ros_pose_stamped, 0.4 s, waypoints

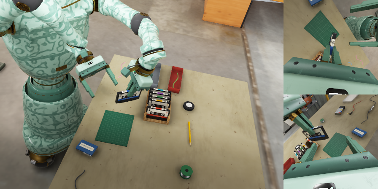R 530 -14 160, 88 1 -48, -8 -98 -16, 96. L 615 46 173, -25 -17 -95, -94 30 19, 8. Camera 1150 -480 854, -49 55 -67, 66 74 12
right_pose: {position: {x: 0.5303, y: -0.0136, z: 0.1601}, orientation: {x: -0.856, y: 0.076, z: -0.509, w: 0.050}}
right_gripper: {position: 0.0957}
left_pose: {position: {x: 0.6152, y: 0.0463, z: 0.1730}, orientation: {x: 0.592, y: -0.791, z: -0.004, w: 0.152}}
left_gripper: {position: 0.0078}

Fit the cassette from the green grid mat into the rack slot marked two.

right_pose: {position: {x: 0.5586, y: 0.0049, z: 0.1428}, orientation: {x: -0.901, y: 0.144, z: -0.394, w: 0.107}}
right_gripper: {position: 0.0414}
left_pose: {position: {x: 0.6422, y: 0.1179, z: 0.1622}, orientation: {x: 0.476, y: -0.870, z: 0.012, w: 0.126}}
left_gripper: {position: 0.0003}
